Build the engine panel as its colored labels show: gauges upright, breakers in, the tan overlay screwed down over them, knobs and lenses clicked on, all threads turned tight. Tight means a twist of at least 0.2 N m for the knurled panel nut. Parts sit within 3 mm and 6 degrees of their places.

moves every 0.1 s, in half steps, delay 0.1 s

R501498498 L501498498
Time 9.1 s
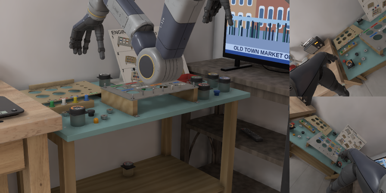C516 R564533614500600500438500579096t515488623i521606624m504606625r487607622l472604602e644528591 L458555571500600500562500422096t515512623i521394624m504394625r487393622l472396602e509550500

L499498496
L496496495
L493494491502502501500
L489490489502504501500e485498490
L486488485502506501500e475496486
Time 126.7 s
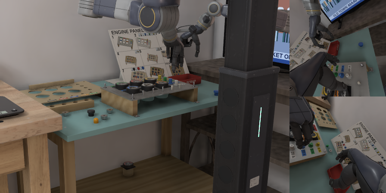C516 R551581718500600500403500526062t515508624i524585625m506585625r490540566l479539560e648539686 L534586675500600502463502407071t515496626i523408628m506413628r488453603l480463582e453520620

Lr501474503l495458502
Lr501485498l499480493
Lm500498500r501490498l501492496
hold
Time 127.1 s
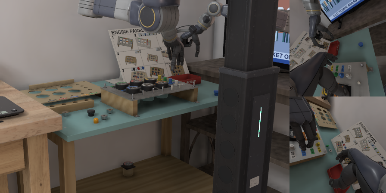C516 R551581718500600500403500526062t515508624i524585625m506585625r490540566l479539560e648539686 L534586675500600502463502407096t515512623i521395624m504394625r487398623l471399604e453520620

hold
B501500497
B506501485
B513501468
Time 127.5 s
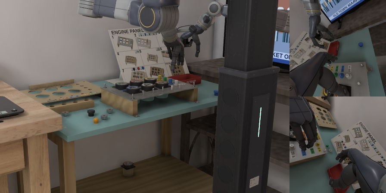C516 R551581718500600500404500527062t515508624i524585625m506585625r490540566l479539560e648539685 L535586675500600502463502407096t515512623i521395624m504393625r488394621l472396602e453520620

B520501452
L499502502 B524501443
B524501441
B522501447
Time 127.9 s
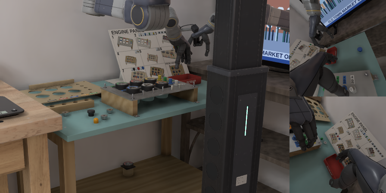C516 R566581726500600500409500541062t515508624i524585625m506585625r490540566l479539560e656539680 L543586686501600502449502414096t515512623i521395624m504393625r488394621l472396602e453520641

B517501459
B509501476
hold
hold
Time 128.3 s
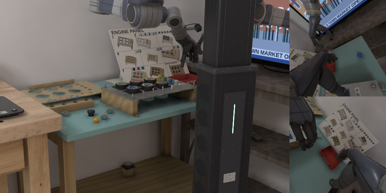C516 R577581730500600500414500550062t515508624i524585625m506585625r490540566l479539560e662539673 L550586693501600502440502420096t515512623i521395624m504393625r488394621l472396602e456520661

hold
hold
hold
hold
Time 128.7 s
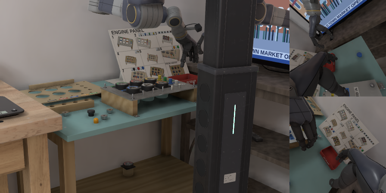C516 R577581729500600500414500550062t515508624i524585625m506585625r490540566l479539560e662539673 L549586692501600502440502420096t515512623i521395624m504393625r488394621l472396602e456520660

hold
hold
hold
hold
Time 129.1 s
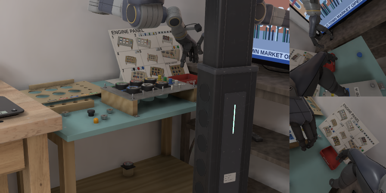C516 R576581730500600500414500550062t515508624i524585625m506585625r490540566l479539560e662539673 L549586692501600502440502420096t515512623i521395624m504393625r488394621l472396602e456520660

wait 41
L495500497t500498501i500501501m500501500r500502500
L479500500500498500500t500485502i500513501m500510500r500510500l501507504
L459502501500494500500t500483501i500515501m500512500r500513500l501509504
L434504502500490500500i500512500m500512500r500512500l500509504
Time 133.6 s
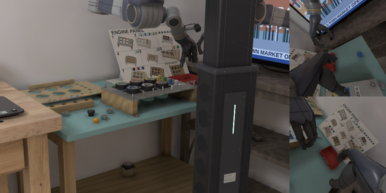C516 R577581730500600500414500550062t515508624i524585625m506585625r490540566l479539560e662539673 L548586692501600502441502419096t515508624i521398625m504396625r488397621l472397603e454520659

L414506503500486500500t500490500i500510500m500512500r500512500l500507503e441494446
L402508504500482500500t500486500i500512500m500512500r500513500l500511503e441492435
L397508503500480500500t500486500i500511500m500512500r500512500l500517502e441494427
L395508504500478500500t500488500i500511500m500512500r500512500e443494422
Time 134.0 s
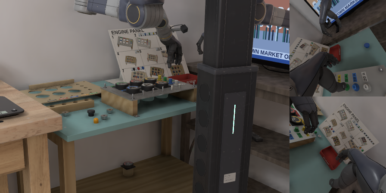C516 R576581730500600500414500550062t515508624i524585625m506585625r490540566l479539560e662539673 L530588693500600502450502414061t515490625i521416626m504413625r488414621l472410609e442519648

L394508506500478500500t500498500i500505500m500512500r500507500l500510500e452492422
L394508506500476500500t500499500i500505500m500505500r500505500l500504500e461490426
L396508506500476500500t500498500i500504500m500505500r500504500
L396508506500474500500t500501500i500501500m500501500
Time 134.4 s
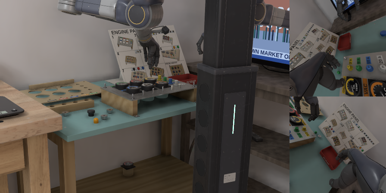C516 R576581730500600500414500550062t515508624i524585625m506585625r490540566l479539560e662539673 L509589695501600502463502407040t515481624i521425626m504426625r488425621l472425609e431518630

L394508506498474501500t500496499i500503499m500503499
L396508506498474501500t500498500i500501500m500501500e488492447
L396508506500472500500t500495500i500503500m500501500e491490451
L396508506500472500500t501492499i500505500m500502500e492496455
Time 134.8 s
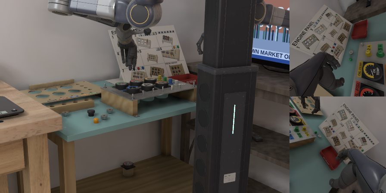C516 R576581730500600500414500550062t515508624i524585625m506585625r490540566l479539560e662539673 L483592697500600501485501401034t515478624i521429625m504429625r488428621l472426609e426517616

L396508506500472500500t500501500i500499500m499500500e493500460
L396508506501472502500t500503500m500499500e495500468
L396508506499472502500m500499500e497502476
L396508506500474500500e499502482
